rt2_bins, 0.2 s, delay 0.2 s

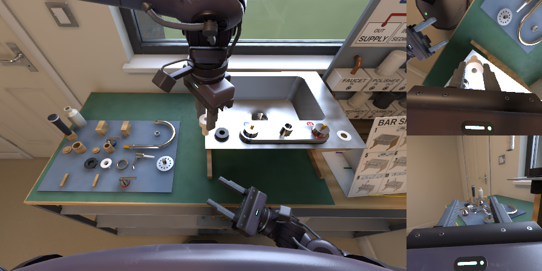R 288 -38 184, 46 86 20, 88 -47 0, 57. L 406 -8 338, -1 1 -100, 84 54 0, 31. Base. Head 0 53. Camera 128 -2 646, 60 0 -80, 0 -100 0

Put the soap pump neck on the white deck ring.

0 128 128 128 128 128 128 122 127 124 130 128 128 127 254 128 128 128 128 128
